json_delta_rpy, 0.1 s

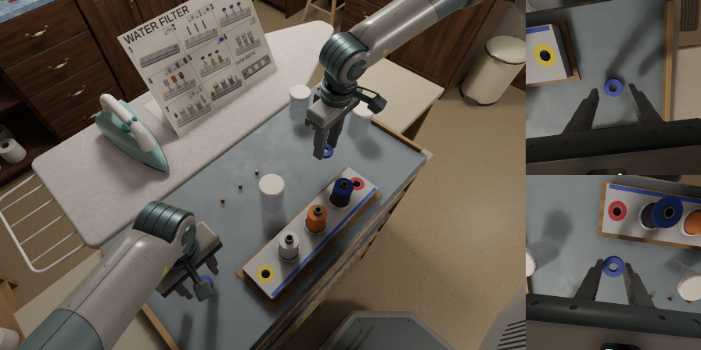R 564 -157 103, 1 0 -100, 1 100 0, 40. L 546 261 56, 0 0 -100, 0 100 0, 58. Base. Camera 304 285 738, 41 -37 -83, -70 -71 -3

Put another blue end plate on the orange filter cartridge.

{"right": {"position": {"x": -12.1, "y": 18.3, "z": 10.6}, "grip": 0.27}}
